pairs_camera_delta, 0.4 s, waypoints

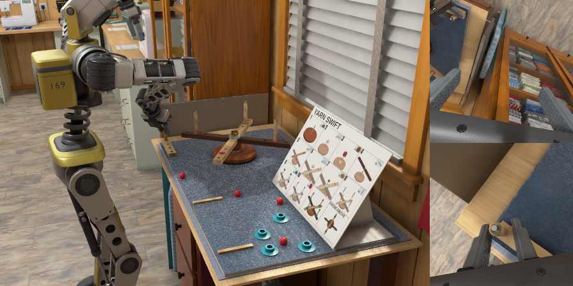R -208 -56 1965, 28 55 78, 89 16 -43, 29. L -326 -452 1981, 26 84 47, -43 -34 84, 110. Base. Camera 778, -2 -92 -39

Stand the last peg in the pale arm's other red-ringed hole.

R: position x=+0 y=+0 z=-1 grip=-29 | L: position x=+0 y=+0 z=+0 | base forward=+0 left=+0 turn_left=+0.0
